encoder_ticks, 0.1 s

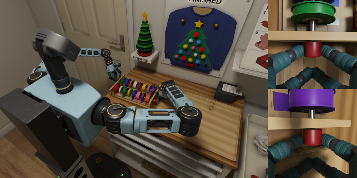R joints 89 68 -104 107 -104 40 -142, 560 -249 39, 52 30 -80, 83 3 55, 19, tips 18 -17 130, 19 18 131, -19 5 127, -19 -5 126. L joints 96 36 -110 78 -61 64 -144, 542 128 38, -5 -37 -93, -100 -5 7, 17, tips 19 16 130, 19 -17 130, -19 -5 130, -19 5 130. Torso joints 638. Base. Camera -219 -510 802, 63 40 -66, 51 -86 -4
3057,2819,864,3261,862,2499,428,19,18,-17,130,19,18,131,-19,5,127,-19,-5,126,3137,2461,796,2935,1351,2777,407,17,19,16,130,19,-17,130,-19,-5,130,-19,5,130,638,0,0,2048

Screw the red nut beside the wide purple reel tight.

3089,2703,883,3089,1109,2707,297,3,19,10,116,19,-23,105,-19,-22,108,-19,20,108,3200,2564,726,3172,1108,2561,562,2,19,-9,118,18,22,105,-19,29,102,-19,-30,102,638,0,0,2048
